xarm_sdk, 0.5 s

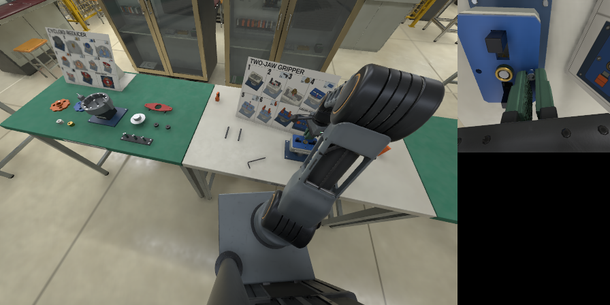R 411 -227 99, 1 -1 -100, 100 -6 1, 9. Base. Camera 7 163 661, 51 -3 -86, -5 -100 0
arm.set_servo_cartesian([410.7, -227.5, 98.8, 179.5, 0.4, 86.6])
arm.set_gripper_position(78)
base.move(0.0, 0.0, 0.0)

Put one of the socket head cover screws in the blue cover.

arm.set_servo_cartesian([404.9, -225.9, 97.6, 179.4, 0.3, 62.2])
arm.set_gripper_position(204)
